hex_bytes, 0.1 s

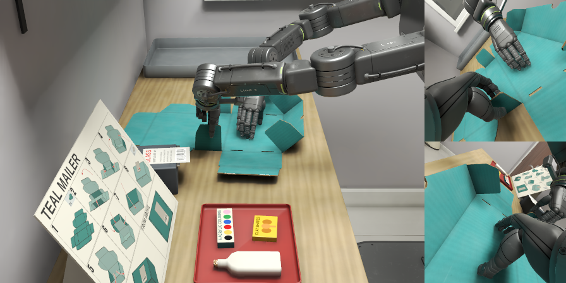R 103 706 1423, -2 100 -2, -37 -3 -93, 81, tips 12 -6 103, 18 89 104, 5 87 106, -10 90 103, -23 87 86. L -20 659 1324, -8 100 1, -5 1 -100, 24, tips 13 -21 105, 20 -57 106, 5 -58 105, -8 -34 56, -18 -33 50. Camera 719, -1 46 89, 100 3 0

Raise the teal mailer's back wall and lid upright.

8008008008008008000018008008008008008007F880F7FA8008008008008008007D480180C7FC7E97FAB2B800800800800800800800800800800800800800800800
